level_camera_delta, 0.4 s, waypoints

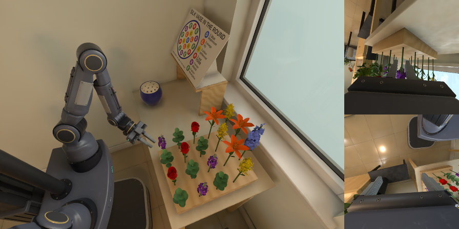R -156 398 -112, 0 100 0, -20 0 98, 110. L -148 736 410, 76 50 -41, 47 0 88, 21. Base. Camera 806, -4 77 63, 100 6 0

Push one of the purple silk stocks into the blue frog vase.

R500500500500500500500 L554538475500500500500 B500500500
